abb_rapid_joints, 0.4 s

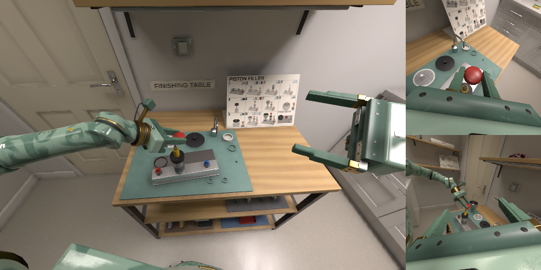R joints 22 48 -1 136 -90 60 -64, 377 -134 445, 30 95 -7, 89 -25 39, 110. L joints 53 67 -61 133 62 -48 -140, 454 166 262, 60 -55 -58, -69 -73 -1, 38. Torso joints 387. Base. Camera 129 16 625, 69 14 -71, 20 -98 0
T_ROB_R: MoveAbsJ [22.4,48.3,-1.0,136.1,-89.5,59.9,-64.1], vmax, fine, tool0;
T_ROB_R: g_MoveTo 110.0;
T_ROB_L: MoveAbsJ [52.9,67.4,-61.4,132.8,61.7,-48.2,-139.9], vmax, fine, tool0;
T_ROB_L: g_MoveTo 37.7;
Set_torso [386.7];
Set_base [0.0,0.0,0.0];

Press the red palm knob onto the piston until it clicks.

T_ROB_R: MoveAbsJ [22.5,48.4,-1.0,136.1,-89.6,59.8,-64.0], vmax, fine, tool0;
T_ROB_L: MoveAbsJ [52.5,71.8,-61.9,133.0,65.0,-43.0,-146.3], vmax, fine, tool0;
T_ROB_L: g_MoveTo 27.8;
